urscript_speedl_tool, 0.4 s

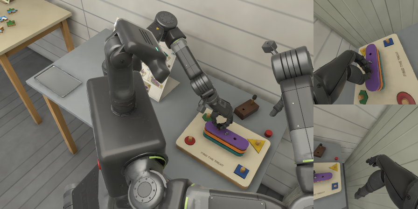R 387 551 461, 0 100 0, 96 0 28, 96, tips 15 -12 123, 21 106 124, 4 106 125, -13 107 122, -28 104 102. L 274 877 641, 1 100 -3, -96 1 28, 12, tips 15 -33 124, 24 -60 125, 6 -59 125, -10 -43 56, -22 -41 51. Base. Camera 1010, 1 76 65, 100 -1 0

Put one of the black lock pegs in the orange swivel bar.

speedl(in_tool([0.000, 0.000, 0.000, 0.00, 0.00, 0.00]), a=5) # right
rq_move(0) # right
set_thumb([0.000, 0.000, 0.000]) # right
set_index([0.000, 0.000, 0.000]) # right
set_middle([0.000, 0.000, 0.000]) # right
set_ring([0.000, 0.000, 0.000]) # right
set_little([0.000, 0.000, 0.000]) # right
speedl(in_tool([0.000, 0.001, 0.032, 0.00, 0.00, 0.00]), a=5) # left
rq_move(255) # left
set_thumb([0.000, 0.000, 0.000]) # left
set_index([0.000, 0.000, 0.000]) # left
set_middle([0.000, 0.000, 0.000]) # left
set_ring([0.000, 0.000, 0.000]) # left
set_little([0.000, 0.000, 0.000]) # left
set_base([0.000, 0.000, 0.000])
